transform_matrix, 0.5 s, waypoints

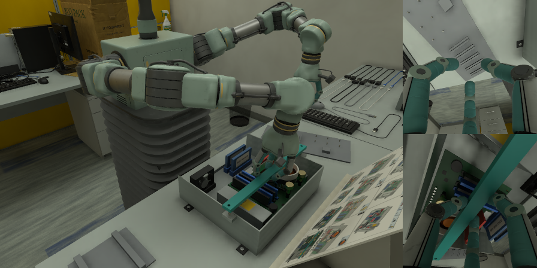R 553 3 119, -12 -1 -99, -99 -1 12, 37, tips 0 -12 149, 24 24 153, -24 24 153. L 448 357 185, 0 -1 -100, 27 -96 1, 39, tips 0 28 147, 24 -14 147, -24 -14 146. Base. Camera 833 -525 587, -62 59 -51, 70 72 -2
right matrix: 0.006 -0.993 -0.120 0.553 -1.000 -0.005 -0.005 0.003 0.005 0.120 -0.993 0.119; gripper: 0.037; thumb: 0.000 -0.012 0.149; index: 0.024 0.024 0.153; middle: -0.024 0.024 0.153
left matrix: 0.964 0.266 0.002 0.448 0.266 -0.964 -0.007 0.357 0.001 0.007 -1.000 0.185; gripper: 0.039; thumb: 0.000 0.028 0.147; index: 0.024 -0.014 0.147; middle: -0.024 -0.014 0.146
base: 0.000 0.000 0.000

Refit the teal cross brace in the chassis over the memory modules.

right matrix: 0.005 -0.988 -0.158 0.555 -1.000 -0.004 -0.007 0.005 0.007 0.158 -0.987 0.099; gripper: 0.022; thumb: 0.000 0.017 0.131; index: 0.014 0.004 0.148; middle: -0.013 0.005 0.149
left matrix: 0.964 0.265 0.002 0.448 0.265 -0.964 -0.006 0.357 0.001 0.007 -1.000 0.185; gripper: 0.040
